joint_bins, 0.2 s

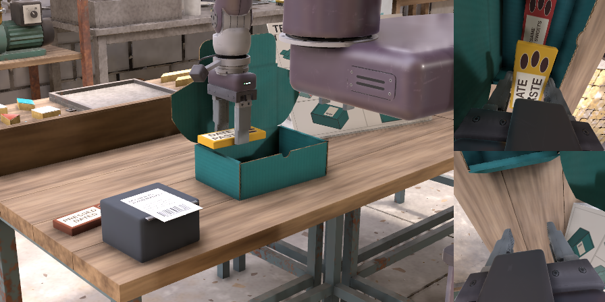R joints 5 21 72 55 0 31 -97, 447 -223 127, 0 0 -100, 100 4 0, 60. L joints -17 36 47 75 -1 22 -72, 432 74 110, 0 1 -100, -100 1 0, 55. Torso joints 856. Base. Camera -592 832 493, 77 -56 -31, -59 -81 0

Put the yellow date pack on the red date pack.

128 128 128 128 128 128 128 163 108 141 120 115 125 137 152 140 128 128 128 128
